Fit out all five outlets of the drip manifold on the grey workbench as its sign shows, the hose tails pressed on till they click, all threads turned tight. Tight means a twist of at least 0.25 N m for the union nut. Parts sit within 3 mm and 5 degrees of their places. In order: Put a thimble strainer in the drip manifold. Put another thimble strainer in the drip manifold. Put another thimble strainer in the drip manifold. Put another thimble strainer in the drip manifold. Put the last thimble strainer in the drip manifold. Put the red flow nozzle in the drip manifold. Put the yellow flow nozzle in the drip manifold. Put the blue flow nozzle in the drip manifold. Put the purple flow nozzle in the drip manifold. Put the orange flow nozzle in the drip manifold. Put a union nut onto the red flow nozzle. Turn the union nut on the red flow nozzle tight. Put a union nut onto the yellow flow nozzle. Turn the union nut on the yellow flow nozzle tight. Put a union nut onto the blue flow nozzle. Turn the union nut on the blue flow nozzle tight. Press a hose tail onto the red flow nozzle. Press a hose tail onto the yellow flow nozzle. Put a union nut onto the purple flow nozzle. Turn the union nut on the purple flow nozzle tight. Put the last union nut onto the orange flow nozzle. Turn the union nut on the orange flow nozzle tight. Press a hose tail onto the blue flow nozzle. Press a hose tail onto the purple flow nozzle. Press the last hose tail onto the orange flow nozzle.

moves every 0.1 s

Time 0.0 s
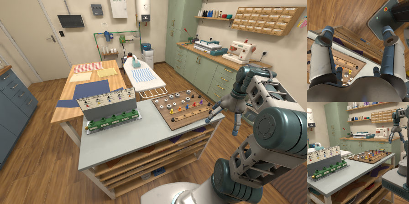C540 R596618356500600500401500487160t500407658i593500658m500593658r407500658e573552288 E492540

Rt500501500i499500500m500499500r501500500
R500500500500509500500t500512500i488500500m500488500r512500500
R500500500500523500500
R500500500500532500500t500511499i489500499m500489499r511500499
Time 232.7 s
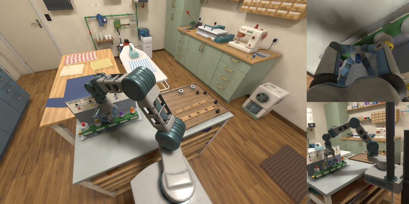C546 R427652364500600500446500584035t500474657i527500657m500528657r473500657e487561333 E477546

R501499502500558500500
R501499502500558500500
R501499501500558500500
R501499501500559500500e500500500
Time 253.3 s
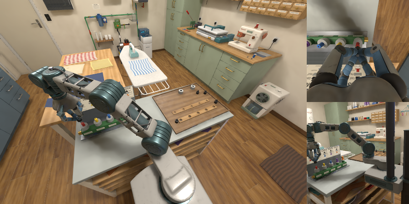C546 R391630348500600500407500537006t500487656i513500654m500512657r487500655e459569326 E477546

Ri490498495m499483490r510498495
Ri490498495m499483490r510498495
Ri490498494m499483490r510498495
Ri490498494m499483490r510498495
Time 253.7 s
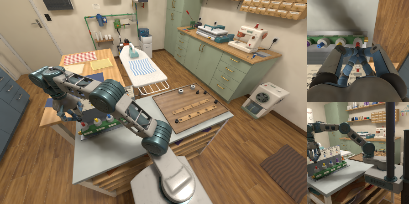C546 R391630348500600500407500537006t500487656i513500654m500512657r487500655e459569326 E477546

Ri490498494m499483490r510498495
Ri490498495m499483490r510498495
Ri490498495m499483490r510498495
Ri490498495m499483490r510498494
Ri490498494m499483490r510498494
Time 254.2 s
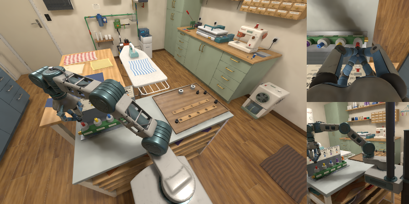C546 R391630348500600500407500537006t500487656i513500654m500512657r487500655e459569326 E477546

Ri490498494m499483490r510498494
R500501500i490498494m499483490r509498495
R500509500i490498495m499483490r510498495
R500518500i490498495m499483490r510498495
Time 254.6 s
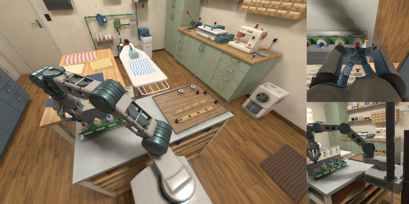C546 R391631348500600500407500537006t500487656i513500654m500512657r487500655e459570326 E477546

R500519500i490498495m499483490r510498495
R500516500i490498494m499483490r510498494
R500513500i490498494m499483490r510498494
R501511500i490498494m499483490r510498494
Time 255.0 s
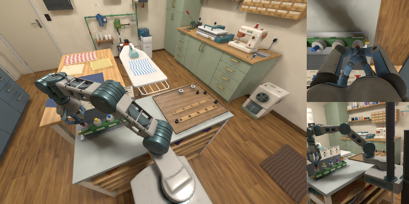C546 R391638348500600500407500537006t500487656i513500654m500512657r487500654e459571326 E477546

R500508500i490498495m499483490r510498495
R500506500i490498495m499483490r510498495
R500506500i490498495m499483490r510498495
R500506500i490498494m499483490r510498494
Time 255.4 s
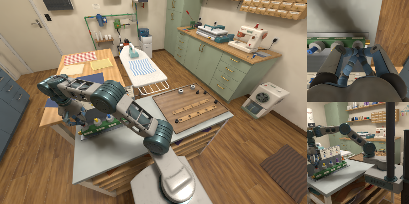C546 R391641349500600500407500537006t500487656i513500654m500512657r487500655e459571326 E477546

R500509500i490498494m499483490r510498494e499505503
R500511500i490498494m499483490r510498494
R500513500
R500514500
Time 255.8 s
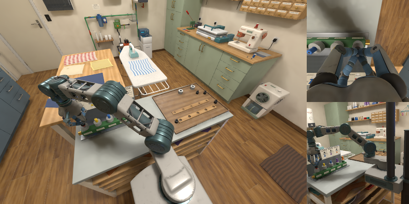C546 R390641349499600500407499537006t500487656i513500654m500512656r487500654e459572327 E477546

hold
hold
R499509500
R499504500
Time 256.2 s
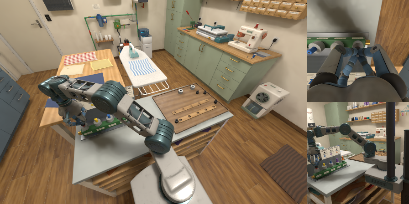C546 R391641349499600500407499537006t500487656i513500654m500512656r487500654e459572327 E477546

R500500500
R500497500
R500496500
hold
hold
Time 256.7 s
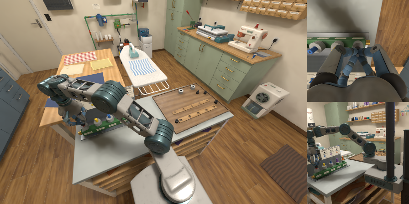C546 R391641348500600500407500537006t500487656i513500654m500512657r487500654e460572327 E477546

R501500500
hold
hold
hold
R500500500
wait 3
R500498500500499500500t500508496i493500496m500488493r507500496
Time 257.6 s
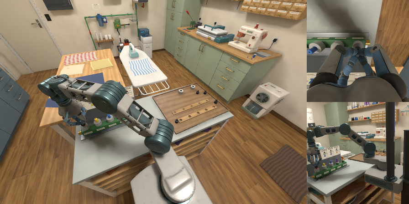C546 R391641349500600500407500537006t500487656i513500654m500512657r487500654e460572327 E477546

R500496499t500502499i498500499m500496498r502500499
Rt500499500i501500500m500501500r499500500
R500495500t500497500i503500500m500503500r497500500
R502488500500501500500t500494499i506500500m500506499r495500500
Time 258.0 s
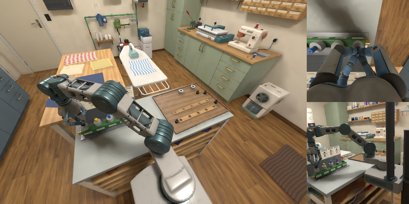C546 R391640348500600500407500536010t500485657i514500654m500514657r485500655e460571327 E477546

R507483501t500493500i508500502m500509500r492500502
R522485503i505500502r495500502
R537490505t500497501i503500502r496500502
R548495507i502500502
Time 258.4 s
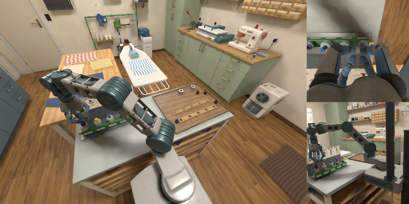C546 R399634350500600500407500537025t500478657i521500656m500522657r479500656e468566327 E477546

R552498507
R553501507r499500501
R554501508
R554501508
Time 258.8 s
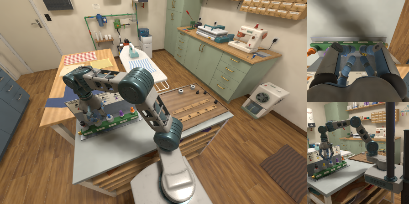C546 R421634353500600500407500537026t500478657i523500657m500523657r478500657e488558327 E477546

R553500507
R552500507
R553500507
R553501508
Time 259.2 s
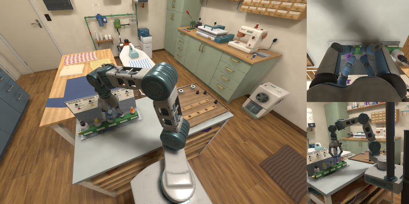C546 R443634355499600500407499537026t500478657i523500657m500523657r478500658e507553325 E477546

R553501508
R552501507
R553501507
R553501507
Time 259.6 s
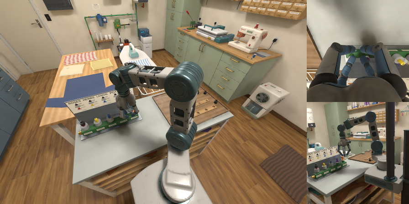C546 R465635358500600500407500537026t500478657i523500657m500523657r478500658e524551321 E477546

R553502508
R552503507
R552505507
R552507507
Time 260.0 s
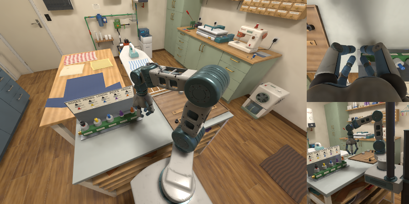C546 R488636361500600500407500537026t500478657i523500657m500523657r478500658e538550314 E477546

R552510508e526500488
R551511508
R551513507
R550514507
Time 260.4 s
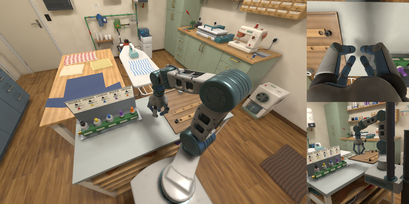C546 R509641364500600500407500537026t500478657i523500657m500523657r478500658e547550309 E477546

R550515507
R551515507
R550514507
R543512506
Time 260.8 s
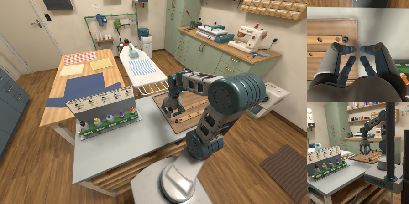C546 R530647367500600499407500537026t500478657i523500657m500523657r478500658e552550307 E477546

R534510504
R523507503
R514504502
R507502501
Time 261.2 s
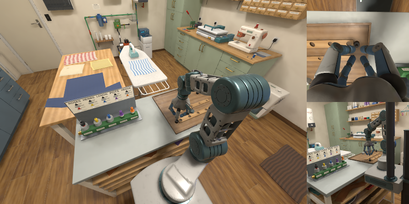C546 R541650369500600499407500537026t500478657i523500657m500523657r478500658e554550307 E477546

hold
R500500500
hold
hold
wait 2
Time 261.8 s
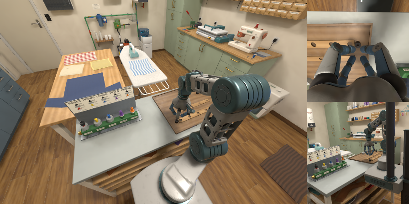C546 R542651369500600500407500537026t500478657i523500657m500523657r478500658e554550307 E477546

R500511500
R500523501
R500530501
R500530500i499500500r501500500
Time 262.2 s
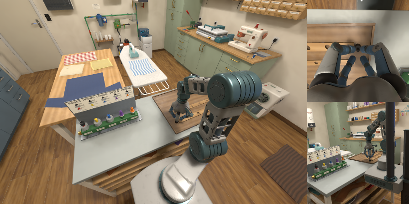C546 R542659369500600499407500537026t500478657i523500657m500523657r478500658e553551312 E477546

R500522500t500503499i494500498m500494498r506500498
R500513500t500499500i499500500m500499500r501500500
R500505500t500504498i493500497m500493497r507500497
Rt500499501i501500501m500502501r499500501
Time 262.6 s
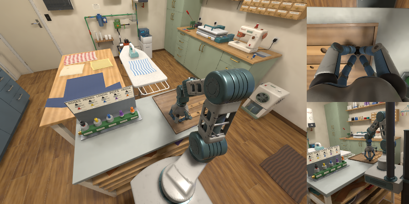C546 R542665369500600500407500537020t500480656i518500656m500519656r482500656e552552317 E477546

R500500500t500504499i494500498m500495498r506500498
Rt500502502i499500502m500499502r501500502
Rt500504500i497500501r503500501
Rt500503501i498500502m500499502r502500502
Rt500505500i496500500m500496500r504500500
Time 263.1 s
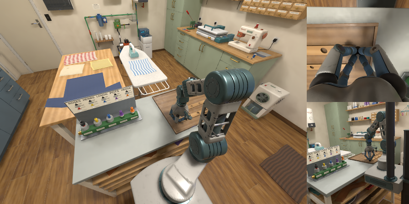C546 R542665369500600500407500537016t500483657i516500657m500517657r484500657e552552317 E477546

Rt500505500i495500500m500495500r505500500
Rt500505500i497500500m500495500r503500500
Rt500500499i500500499m500498500r500500499
Rt500504497i492500495m500494496r508500495
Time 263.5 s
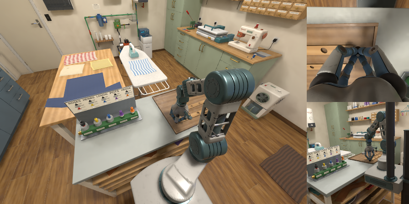C546 R542665369500600500407500537009t500486658i514500658m500514658r486500658e552551317 E477546

Rt500509495i485500492m500487492r515500492
Rt500513493i480500489m500483489r520500489
Rt500512494i482500490
Rt500511494i482500490m500484491r518500490
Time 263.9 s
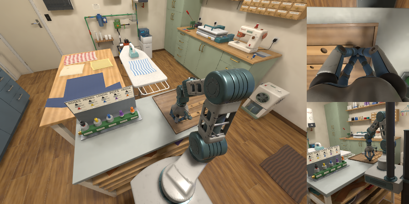C546 R542665369500600500407500537006t500487657i513500657m500513656r488500657e552552317 E477546

hold
hold
R500490500
R499478500
R495466500
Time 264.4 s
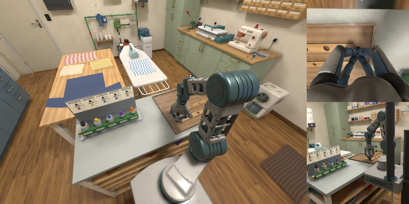C546 R541659369500600500407500537006t500487657i513500657m500513657r488500657e553551314 E477546

R488460499
R475461498
R463466496
R454472496
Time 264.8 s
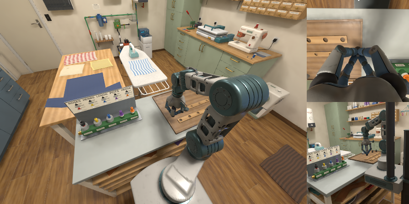C546 R532645368500600500407500537006t500487657i513500657m500513657r488500657e552550306 E477546

R450477495e494500504
R449479495
R449480495
R448482495
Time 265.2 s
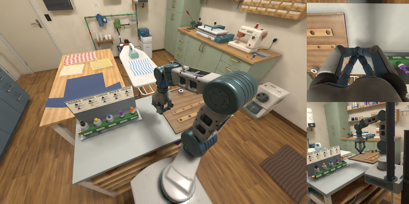C546 R511636366500600500407500537006t500487657i513500657m500513657r488500657e549550308 E477546

R447485495
R447488494
R447491495
R446494495
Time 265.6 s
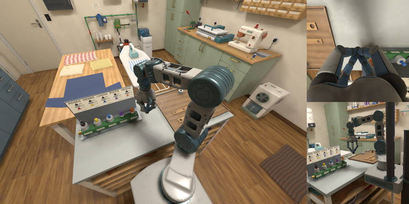C546 R489630364501600500407501537006t500487657i513500657m500513657r488500657e539550314 E477546

R446496495
R446498494
R446500494
R446501495
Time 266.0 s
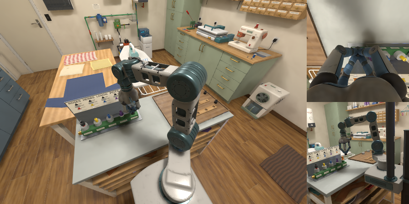C546 R464629361501600499407501537006t500487657i513500657m500513657r488500657e524551321 E477546

R446500495
R446500495
R446500494
R446501494
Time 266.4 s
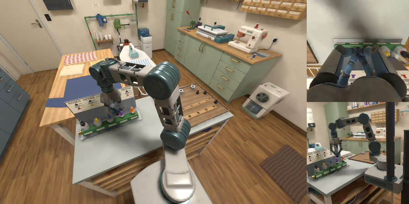C546 R441629359501600499407501537006t500487657i513500657m500513657r488500657e506553326 E477546

R446500494
R446500495
R447500495
R454501495
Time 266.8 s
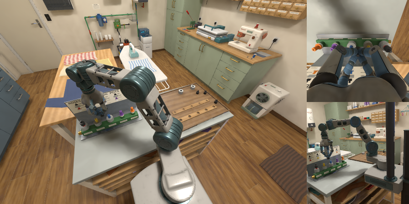C546 R419629357501600499407501537006t500487657i513500657m500513657r488500657e487558328 E477546

R463500496e468514503
R475500498e479511502
R485500499e488507501
R493500499
